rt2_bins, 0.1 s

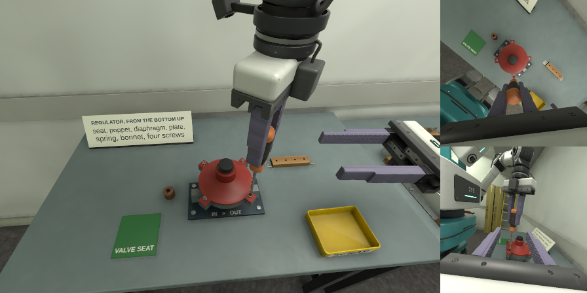R 374 -201 240, 0 100 0, 100 0 0, 71. L 373 -68 247, 1 0 -100, 82 -58 0, 29. Base. Head 0 46. Camera 150 0 489, 70 0 -72, 0 -100 0

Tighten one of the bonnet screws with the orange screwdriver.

0 128 128 128 128 128 128 114 128 128 128 128 128 83 255 128 128 128 128 128
